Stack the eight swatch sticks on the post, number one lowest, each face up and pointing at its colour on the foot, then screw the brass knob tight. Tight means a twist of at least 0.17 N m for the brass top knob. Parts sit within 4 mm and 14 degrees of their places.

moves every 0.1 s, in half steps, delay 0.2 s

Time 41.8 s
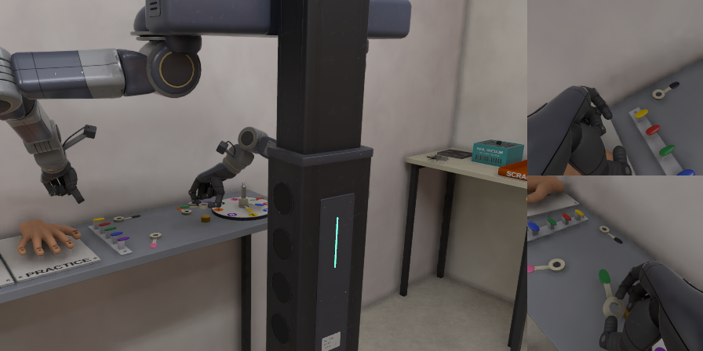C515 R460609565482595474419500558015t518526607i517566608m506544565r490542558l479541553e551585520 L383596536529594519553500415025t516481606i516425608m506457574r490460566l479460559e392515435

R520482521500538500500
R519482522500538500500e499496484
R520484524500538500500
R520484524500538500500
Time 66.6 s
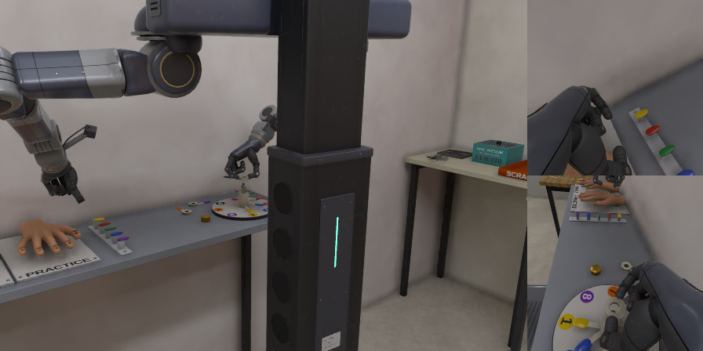C515 R485602602511588454403500477015t517526607i518566608m506544565r490542557l479541552e554569578 L383596536529594519553500416025t516481606i516425608m506457574r490460566l479460559e392515434

hold
R501510498
R499520497500502500500
R499522497
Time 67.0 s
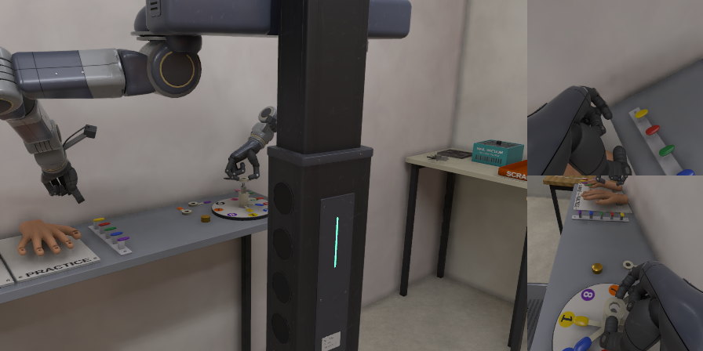C515 R485603602511588454403500477015t517526607i518566608m506544565r490542557l479541552e554569578 L383596536529594519553500416025t516481606i516425608m506457574r490460566l479460559e392515434

R501522498
R501522498
R501522498
R501520498
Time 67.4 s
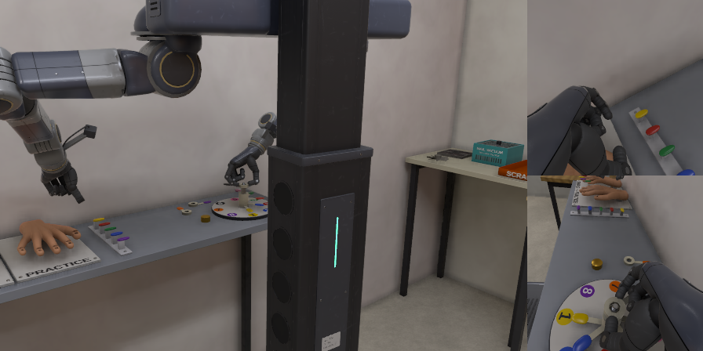C515 R485608602511588454402500478015t517526607i518566608m506544565r490542557l479541552e554571576 L383596536529594519553500416025t516481606i516425608m506457574r490460566l479460559e392515434

R501518498
R501512498
hold
Rt500502498
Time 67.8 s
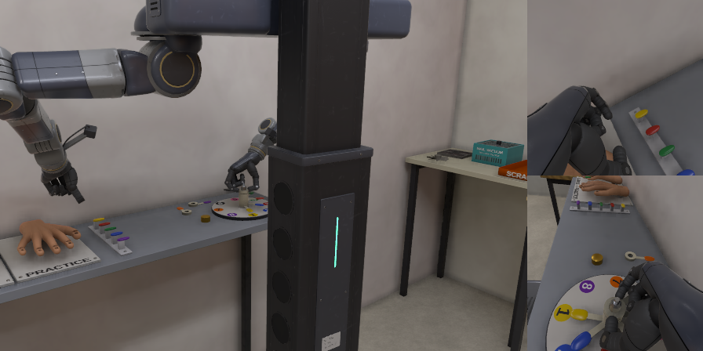C515 R485611602511588454402500478015t517526607i518566608m506544565r490542557l479541552e553571576 L383596536529594519553500416025t516481606i516425608m506457574r490460566l479460559e392515434

Rt501503498i501494498m500500499
Rt500503499i500495499 L503496499
Rt500501500i500498500 L504488501500502500500
R501500498t499499500i500501500m500500501 L510478507500504500500
Rt499498500i500502500m500500501 L524472521500508500500
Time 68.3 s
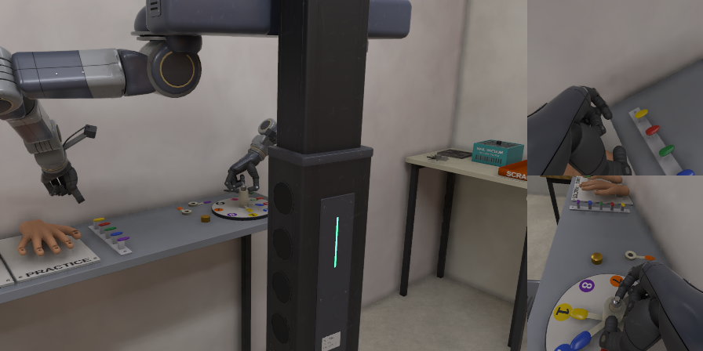C515 R485612602510588454402500478015t518526607i517566608m506545564r490542557l479541552e553571576 L383596537529594518553500415025t516481606i516425608m506457574r490460566l479460559e392515434

Rt499496500i500504500 L542472538500510500500
R503492499t499495500i499505500 L557480554500512500500
R504478501t499493500i499507499m500499504r500498503l500500502 L568490564500514500500
R507458507503500499500t499496500m500500506r500497504l500499503e511488512 L573500567500514500500
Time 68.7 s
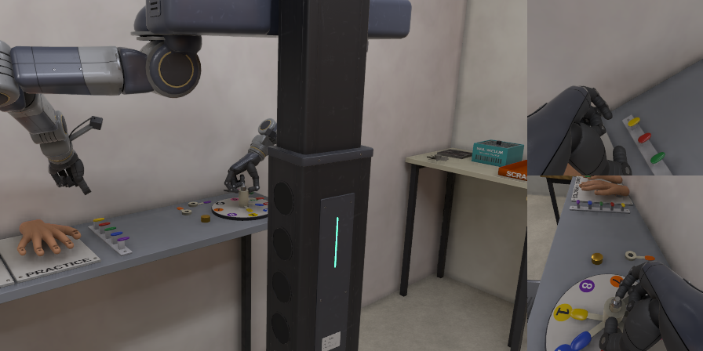C515 R485611602511588454402500478021t517522607i517570608m506545565r490542557l479541552e553571576 L391590544530594516547500412025t516481606i516425608m506457574r490460566l479460559e388511441

R514442515504500501500t500499500m500500506r500499506 L574508565500512500500
R529438535506500502500m500500505 L572512564501512498500
R544442557506500502500r500501503l500500502 L571516566501514498500e486554573
R553452571506500502500r500500502 L569520565502514501500
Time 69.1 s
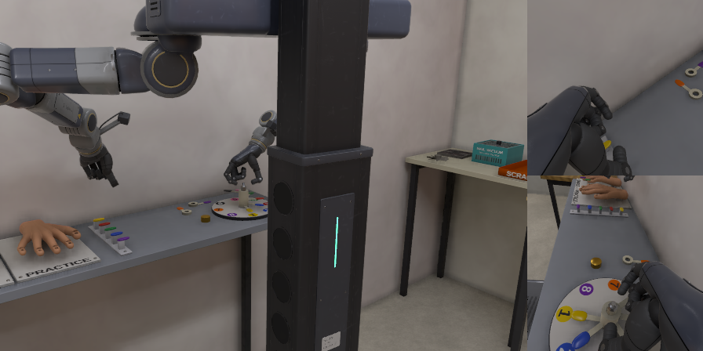C515 R487602604510589456402500478027t516518607i516575607m506544571r490540562l478540555e556568579 L405591557532594513539499408025t516481606i516425608m506457574r490460566l479460559e382517456

R559464577506500502500m500500501r500500502 L569522565502512501500
R562476576508500503500l500500502 L569526562500512500500
R562486576508500503500 L567532561500512500500
R553500568507500500500 L566538560502512501500
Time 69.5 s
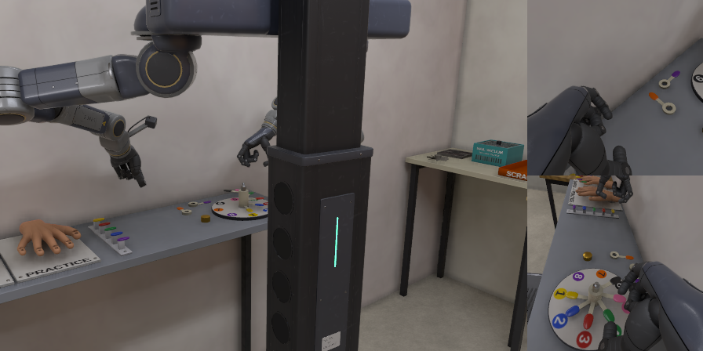C515 R500592623508592461402500478026t516519607i516575607m506544574r490541565l478540557e559560587 L422597573534594509528499404025t516481606i516425608m506457574r490460566l479460559e382528473

R543512554507500500500l501500501 L562544558502514501500
R526522533507500500500 L557552554500514500500
R511522512 L550558547500512500500
R503512499l500499501 L539564534503512499500
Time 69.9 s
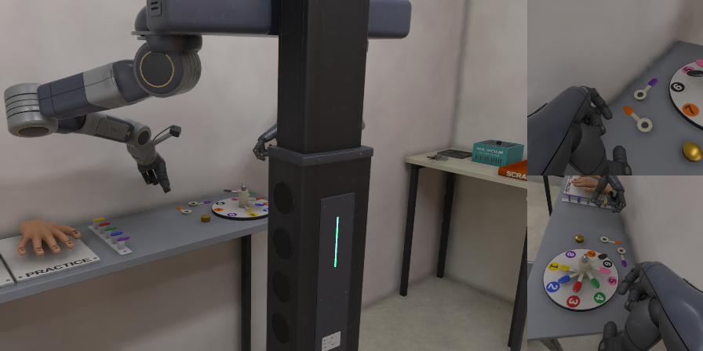C515 R509594634508593465402500479026t516519607i516575607m506544574r490541566l479540559e559554591 L434605585534594506519500402025t516481606i516425608m506457574r490460566l479460559e386535491

R501504496503500499500 L525562520503512499500
L513548509500508500500
R499498497 L505530503500506500500e510508517
Re501492506 L500514500e505506506
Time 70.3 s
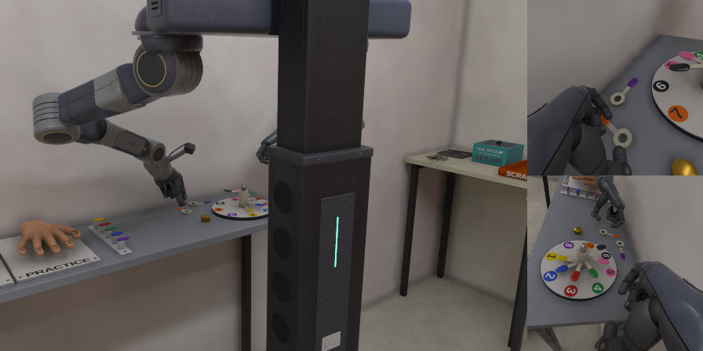C515 R510597635508594467402500479026t516519607i516575607m506544574r490541566l479539560e559554591 L442620592535594503510499400025t516481606i516425608m506457574r490460566l479460559e391540502

hold
hold
hold
hold
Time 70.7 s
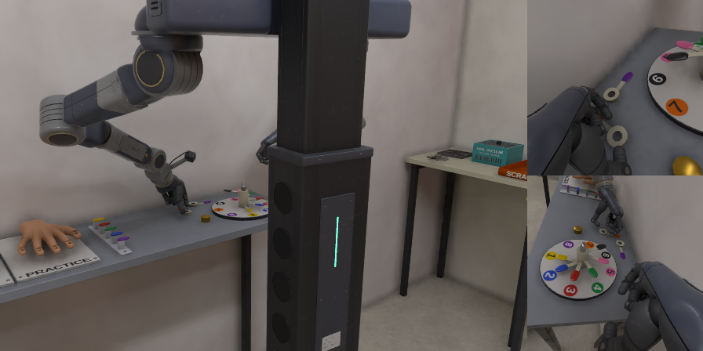C515 R510597635508594467402501479026t516519607i516575607m506544574r490541566l479539560e560553591 L442622592535594502508500400025t516481606i516425608m506457574r490460566l479460559e392541502

L499498497
R498498496 L498498496
hold
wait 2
L502508497t501496500i501505500
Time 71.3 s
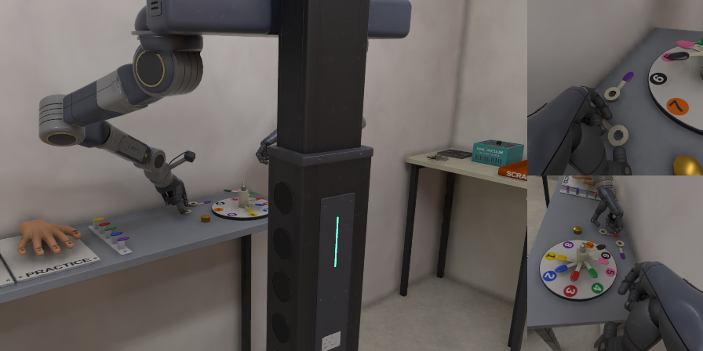C515 R510597635508594467402501479026t516519607i516575607m506544574r490541566l479539560e560554591 L442622592535594503508500400025t516481606i516425608m506457574r490460566l479460559e391541502

L502516497
L502516497i501505500
L499512497i500505500
L499506497t500499500i500505500
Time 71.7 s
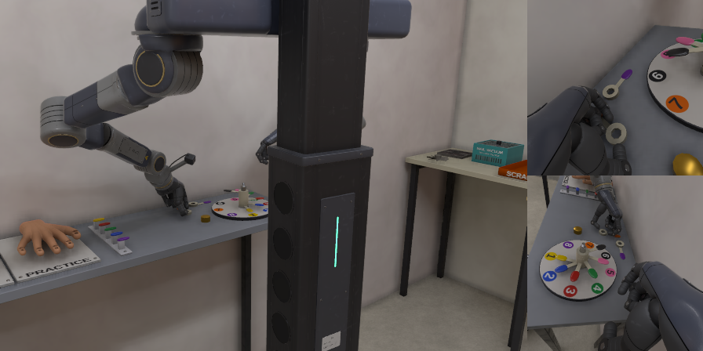C515 R510597635508594467402501479026t516519607i516575607m506544574r490541566l479539560e560554591 L442625591535594502508500400019t517477606i517430608m506457574r490460566l479460559e392542502

Lt500497500i500505500
Li501505500
Lt499500500i500501500
Lt500497499i501503498m500500499r500500499l500500499
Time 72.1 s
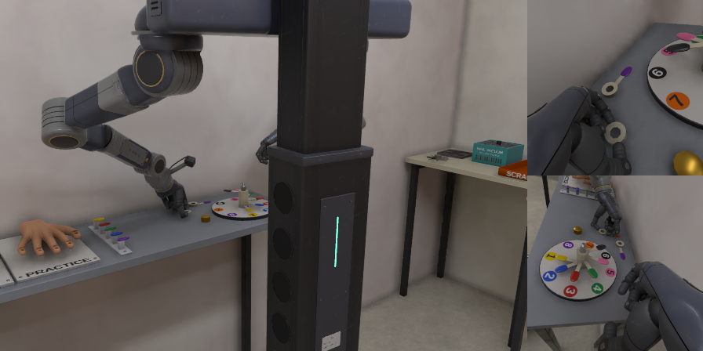C515 R510597635508594467402501479026t516519607i516575607m506544574r490541566l479539560e560554591 L442625591535594502508500400016t517476607i517434608m506457574r490460566l479460559e392542502

Lt500494498i501506497m500500497r500500497l500500497
L501492498t500493498i501507497
L502480497t500494498i501508497m500500497r500500497
L506466499502492501500t500496498i501505498m500500497r500500497l501500498
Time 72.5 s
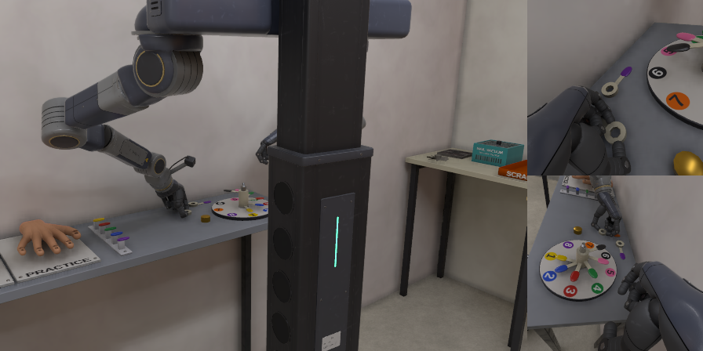C515 R510597635508594467402501479026t516519607i516575607m506544574r490541566l479539560e560554591 L442624591535594502508500400014t517475606i517434608m506456571r490460563l479460557e392542502

L510458500500484500500t500497499m500500497l500499498
L517454500500476500500m500500497r500500497l500500498
L523454501500470500500t500498499m500500497l500500498
L528458505500464500500m500500497r500499498l500499498
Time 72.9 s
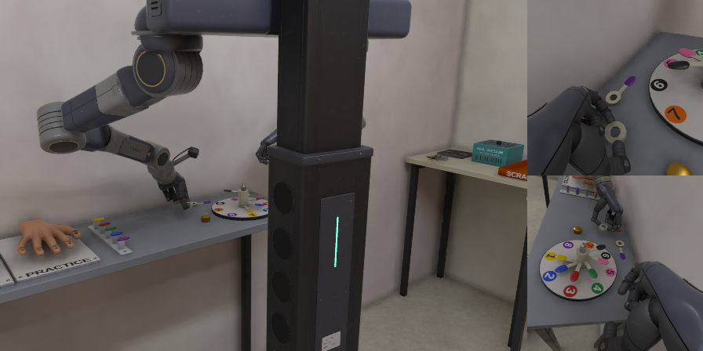C515 R510597635508594467402501479026t516519607i516575607m506544574r490541566l479539560e560554591 L444617592534594506519500402014t517474607i518434608m506456568r490460561l479460555e393546498

L533462505500462500500t500497498i501506498r499499498l500499498
L537464506502462501500t500496498i501507497m500499498
L539466507502462501500t500495498i501508497m500499498r500499498l500499498
L542472507500462500500t500494498i501509497e522490564
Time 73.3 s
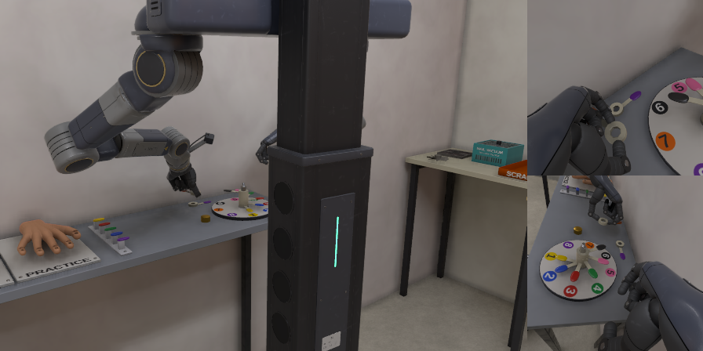C515 R510597635508594467402501479026t516519607i516575607m506544574r490541566l479539560e560554591 L451608594531594516545500411014t518474607i518434608m506456565r490459558l478459552e400556498

L544474506500462500500t500493497i501509496m500499498e512456588
L545474509500462500500r499499499e525458590
L548478509500462500500e543468586
L548482509500460500500r499499499e553466585
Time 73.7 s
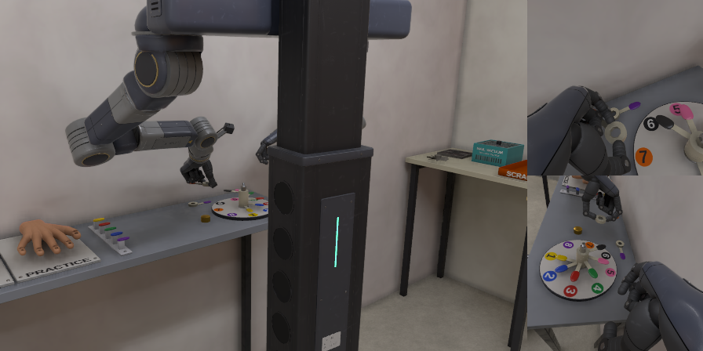C515 R510597635508594467402501479026t516519607i516575607m506544574r490541566l479539560e560554591 L462602596525594525571500430015t518474607i517434608m506455563r490458557l478458551e405552514

L548484509500460500500e560462582
L546486510500462500500e568460578
L549488510500462500500e575462571
L551490511500462500500e582462564
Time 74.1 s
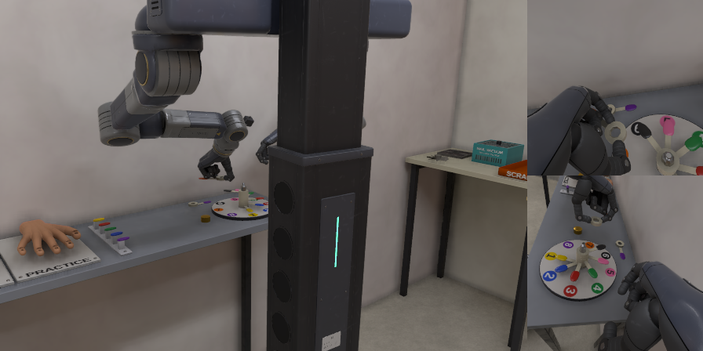C515 R510597635508594467402501479026t516519607i516575607m506544574r490541566l479539560e560554591 L470599599517594531587500450015t518474607i517434608m506455562r489457556l478458551e418544532

L551494511500462500500t500494497e586462555
L548504509500464500500t500493497e584470541
L542512507500466500500e583484528
L527516504500472500500e562490516
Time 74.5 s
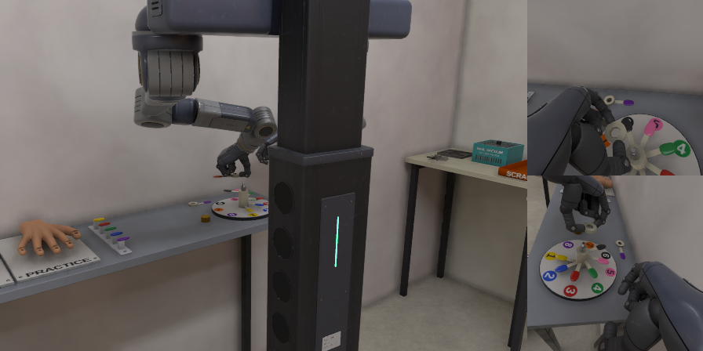C515 R510597635508594467402501479026t516519607i516575607m506544574r490541566l479539560e560554591 L481598601508594534597500477015t518474607i517434608m506455562r489457556l478458551e437536543

L513518499500482500500t500494497e540496508
L504512498500490500500t499495498i501508497
Lt499497498i501505498
Lt499498498m500501501r500500501l500500501
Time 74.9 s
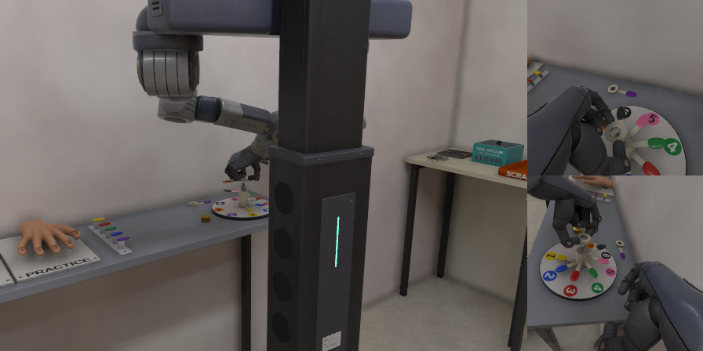C515 R510597635508594467402501479026t516519607i516575607m506544574r490541566l479539560e560554591 L485602602502594535600501492015t518474607i517434608m506455562r489457556l478458551e447535546

Lm500501502
L498500499l501501501
L497510498500504500500t500498499r500500501l501501501
L498520496500508500500
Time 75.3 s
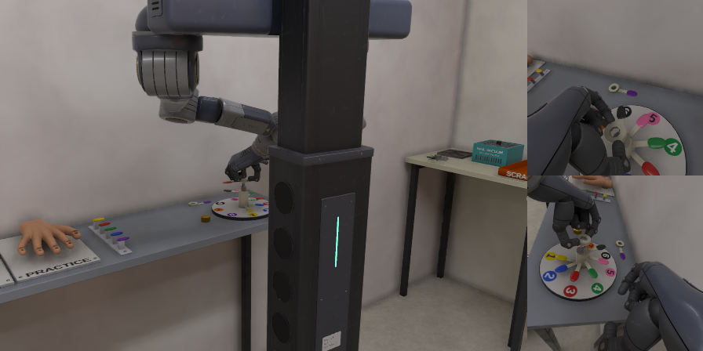C515 R510597635508594467402501479026t516519607i516575607m506544574r490541566l479539560e560554591 L485602602502594535600500493014t517474606i517434608m506456564r490458557l478458552e447535546

L498524496
L498522499
L500520500
L499518497m500500501
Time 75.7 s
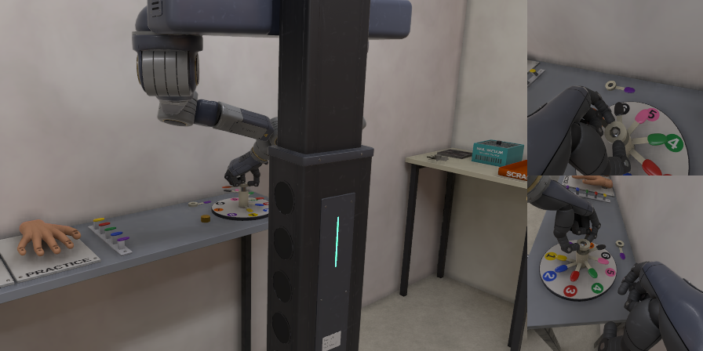C515 R510597635508594467402501479026t516519607i516575607m506544574r490541566l479539560e560554591 L485607602503594535599500489015t518474607i517434608m506456564r490458558l478459552e447537545

hold
L499502497
hold
hold
